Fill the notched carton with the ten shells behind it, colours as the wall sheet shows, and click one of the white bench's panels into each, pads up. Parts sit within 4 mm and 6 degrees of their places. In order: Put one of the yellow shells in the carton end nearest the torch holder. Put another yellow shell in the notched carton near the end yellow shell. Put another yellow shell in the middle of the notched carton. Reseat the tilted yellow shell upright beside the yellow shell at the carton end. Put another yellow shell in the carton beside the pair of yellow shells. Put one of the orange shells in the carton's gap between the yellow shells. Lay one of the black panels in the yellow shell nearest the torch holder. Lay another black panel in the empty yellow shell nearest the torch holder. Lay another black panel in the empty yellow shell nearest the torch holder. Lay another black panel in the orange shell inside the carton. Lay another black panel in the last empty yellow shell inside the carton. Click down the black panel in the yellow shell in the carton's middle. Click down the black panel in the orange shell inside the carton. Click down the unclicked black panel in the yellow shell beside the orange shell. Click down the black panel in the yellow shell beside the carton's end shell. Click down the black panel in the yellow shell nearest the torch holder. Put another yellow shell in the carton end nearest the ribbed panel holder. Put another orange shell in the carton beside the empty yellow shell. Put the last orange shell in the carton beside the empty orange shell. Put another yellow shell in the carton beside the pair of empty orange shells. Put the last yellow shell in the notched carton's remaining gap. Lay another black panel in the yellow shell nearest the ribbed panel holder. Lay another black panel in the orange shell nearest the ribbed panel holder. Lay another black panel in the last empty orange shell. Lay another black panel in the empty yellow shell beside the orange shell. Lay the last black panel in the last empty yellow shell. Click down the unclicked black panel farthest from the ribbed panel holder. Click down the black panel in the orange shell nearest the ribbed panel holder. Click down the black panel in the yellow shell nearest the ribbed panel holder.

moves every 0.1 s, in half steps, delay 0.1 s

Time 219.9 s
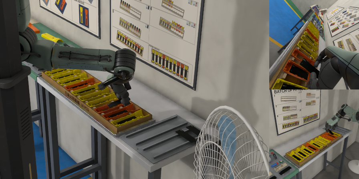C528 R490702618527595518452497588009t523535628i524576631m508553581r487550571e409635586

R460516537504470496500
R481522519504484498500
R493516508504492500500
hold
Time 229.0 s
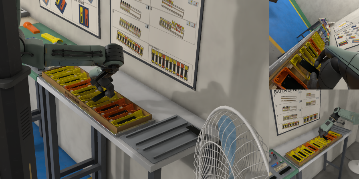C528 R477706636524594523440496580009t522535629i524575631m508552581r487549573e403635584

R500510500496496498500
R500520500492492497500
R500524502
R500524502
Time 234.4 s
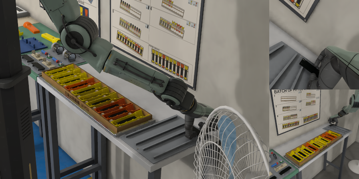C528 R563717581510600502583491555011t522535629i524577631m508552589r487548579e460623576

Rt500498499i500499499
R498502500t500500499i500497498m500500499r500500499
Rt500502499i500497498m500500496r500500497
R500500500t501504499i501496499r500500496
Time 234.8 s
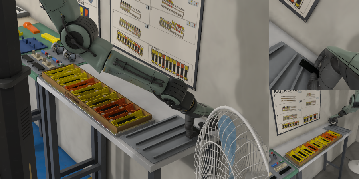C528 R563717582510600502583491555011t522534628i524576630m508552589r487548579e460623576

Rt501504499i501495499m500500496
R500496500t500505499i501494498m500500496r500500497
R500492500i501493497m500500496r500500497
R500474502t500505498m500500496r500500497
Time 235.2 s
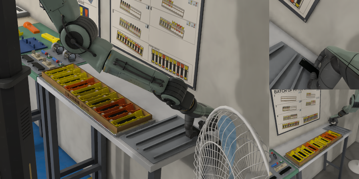C528 R563717581510600502583491556010t523535628i524575631m508552583r487548575e460623576

R496454502500498500500t500505498m500500496r500501497
R477446514498490498500
R456448529496480498500i501495498m500501498r500501498
R429466549496466498500
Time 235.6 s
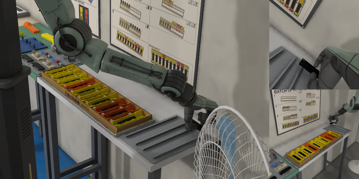C528 R559707584511599501580491560009t523535629i524575631m508552579r487549571e450628578

R410488564494454496500t500503498i501496498r500502498
R398500571494450494500t500503499m500500501r500501500
R396500573496450494500
R396500571496448494500m500500502r500499502
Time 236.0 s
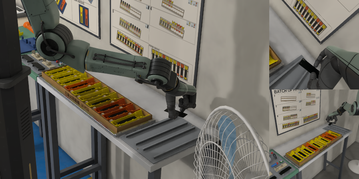C528 R540704597514599500556492583010t523535629i524575631m508553578r487551570e434633583

R396500571496448494500
R396500571498448494500
R396500569498448494500
R396500569497450492500
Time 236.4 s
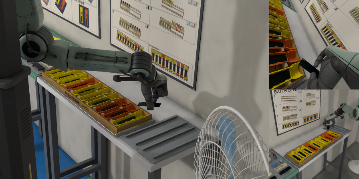C528 R518703613520598502520494598010t523535629i524575631m508553580r487550571e419635586

R396500571499450492500
R396500569502448494500
R396500569502448494500
R396500569503448492500
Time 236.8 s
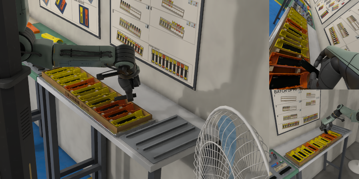C528 R496703628524597509482495598010t523535629i524575631m508553580r487550571e406635585

R398500569503450492500
R408502562504454494500
R419504553506458496500
R442514538506470498500
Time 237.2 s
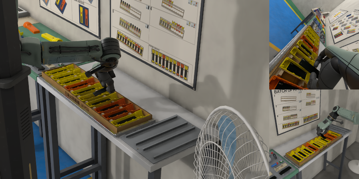C528 R475703642525595518449497586010t523535629i524575631m508553580r487550571e399634581

R469522520504484500500
R489518509
R496506504
hold
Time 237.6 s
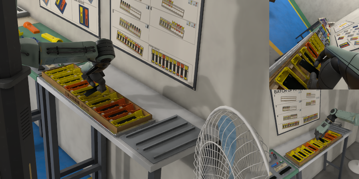C528 R469706647524594523440496580010t523535629i524575631m508553580r487550571e399634580

R500500500500498500500
hold
hold
R500508502498500498500
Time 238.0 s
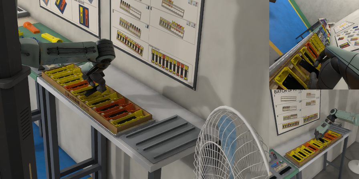C528 R469706647524594523439496579010t523535629i524575631m508553580r487550571e400634581

R500518502496498496500
R500522502
R500522500
R500516500
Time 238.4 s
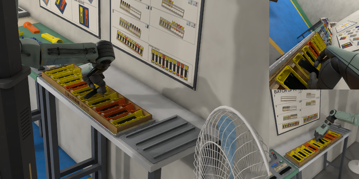C528 R469710647525594521438498579010t523535629i524575631m508553580r487550571e401635581

hold
hold
hold
Rt500502499i500497499m500500501
Rt500501500i500499500m500500501
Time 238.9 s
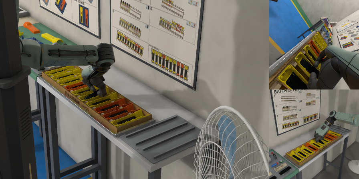C528 R469711647525594522438498579010t523535629i524575631m508553580r487550571e401635581

Rt500499500i500501500m500500499
Rm500500499
Rt500498500i500502500
Ri500502500m500500501
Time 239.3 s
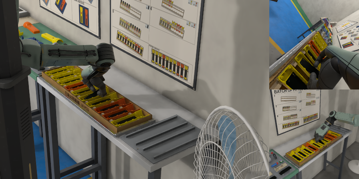C528 R469711647525594522438498579011t523534629i524576631m508553580r487550571e401635581

Rt500497500i499505500m500500502r500500502
Rt500498500
Rt500499500m500499503r500499502
Rm500499505r500499504
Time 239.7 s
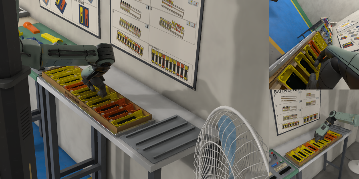C528 R469711647525594522438498579016t523531629i523581631m508553582r487549573e401635581

R500496500m500499506r500499505
R500480498m500500505
R500462496496500504500r500500503
R499452492487502515500
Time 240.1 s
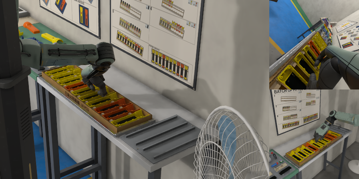C528 R469708647525595521438498579016t523531629i523581631m508552588r487548578e400634581

R499454488479504523500i500499500m500500501
R499466490479504523500
R500478494485502517500
R500490496493500508500
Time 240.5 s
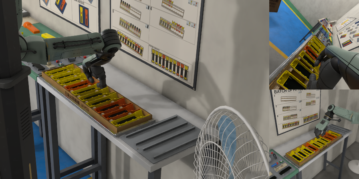C528 R468700644511599508440500580016t523531629i523580631m508552589r487549579e406635583

hold
hold
hold
Rt500501500i500501500
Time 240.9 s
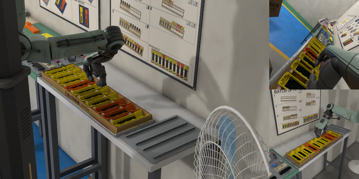C528 R468699643509599506440500580016t523531629i523580631m508552589r487549579e407635583

Rt518505504i499513506m499500510r500499503
Rt544529499i500540511m498516541r499500523
Rt555551485i503568500m497570559r495536558
Rt540567467i510573479m498621526r492598551
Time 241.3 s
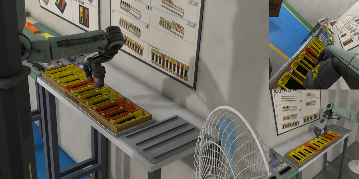C528 R468699643509599506440500580017t555547633i522609642m507558619r486547595e407635583

Rt502567460i510548475m500606493r492619511
Rt490544470i508520484r495588477
Ri504505495
Rt495502500i497487513m500491507r500505494
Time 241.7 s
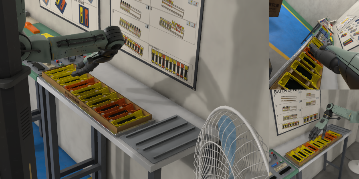C528 R468699643509599506440500580033t575621590i533670618m506676629r477670621e407635583

Rt496482512i489451532m499440522r502468520
Rt487464517i490412533m500391497r506408518
Rt473451509i495408516m502397456r508385473
Rt464449495i499441501m503441441r507417440
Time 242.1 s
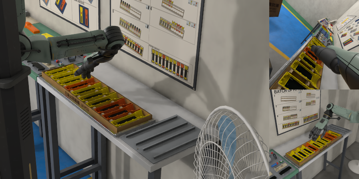C528 R468699643509599506440500580000t562598604i523603654m505586641r481605643e407635583

Rt473467493r503469451
Rt484483495r501496482
Rt492494498m500500497r500500493
R500506500
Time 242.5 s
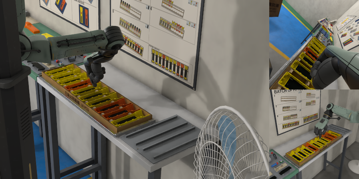C528 R468699643509599507440500580000t530556598i522564651m508552590r486548585e407635583

R500526500t498497498i501494498
R500546500
R498552500
R500546500i500498500
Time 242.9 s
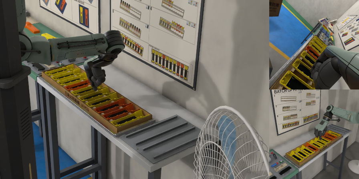C528 R468706643509599506440500580000t527553596i523558649m508553590r486548580e408635584

R500536500500500500500i500498500
R500526498i500501500
Ri500502501
hold
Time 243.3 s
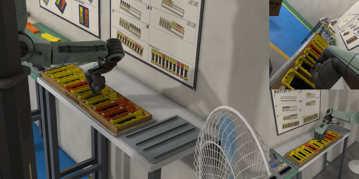C528 R467711644508599507440499580000t527553596i523556648m508553590r486548580e409635584

R502524496i499503501
hold
R500520496
R502504496
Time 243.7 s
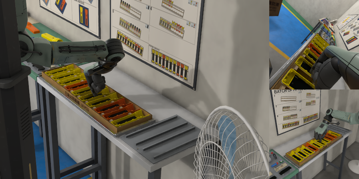C528 R467711644508599507440499580000t527553596i523555648m508553590r486548580e409635584

R505486492i499504501
R518472475i499503501
R531468458i500499500
R537490450i501497499
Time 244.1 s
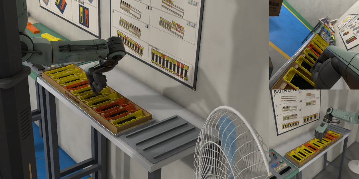C528 R470707640508599507440500580000t527553596i523560650m508553590r486548580e409635585

R535514454i500498499
R522526475
R510528493i500499500
R500526500
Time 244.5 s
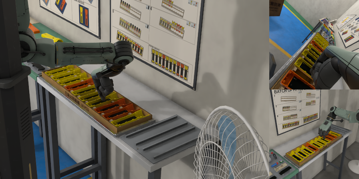C528 R476710632508599507440499580000t527553596i523558649m508553590r486548580e413635586

R498522498
R498522496i499503501
Ri499504501
Ri499505502
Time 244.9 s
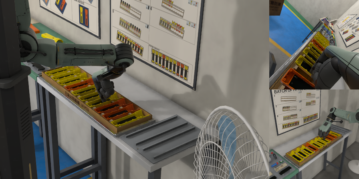C528 R476711633508599507440499580000t527552597i524555648m508553590r486548580e413635586

hold
R496516498
R496502498i499505502
R501484492i499504501
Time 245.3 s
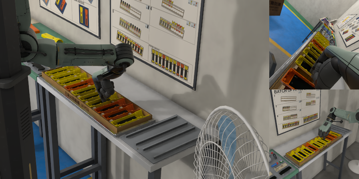C528 R476710633508599507440500580000t527553596i523556648m508553590r486548580e413635586

R518470475i499504501
R531470456i500501500
R537494450i500501500
R533516456
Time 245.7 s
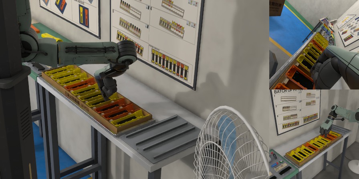C528 R481706626509599507440500580000t527552597i523557649m508553590r486548580e416635586

R520526475
R505530492
R500526500
R498522500i500502501
